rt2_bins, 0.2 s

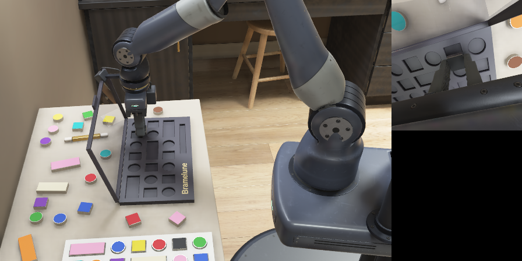R 511 -60 35, 0 0 -100, 17 -99 0, 26. Base. Camera 252 829 781, 10 -76 -64, -99 -13 -1

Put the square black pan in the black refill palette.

0 134 130 128 128 128 128 205 128 128 128
